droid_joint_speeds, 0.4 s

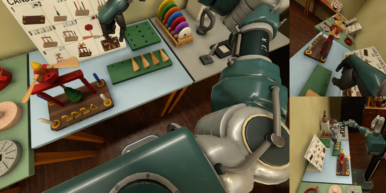R joints 95 50 -83 99 117 -69 -34, 508 -78 1013, -3 2 -100, 14 99 2, 10, tips 15 29 124, 15 65 126, 6 44 74, -10 40 66, -21 39 59. Torso joints 627. Base. Camera 109 -28 1325, 38 -16 -91, -40 -92 0

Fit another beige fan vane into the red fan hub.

[-0.40, 0.10, -0.10, -0.29, -0.01, 0.07, -0.77, 0.89, 0.000, 0.000, 0.000, 0.000, 0.000, 0.000, 0.000, 0.000, 0.000, 0.000, 0.000, 0.000, 0.000, 0.000, 0.000, 0.008, 0.000, 0.000, 0.000]
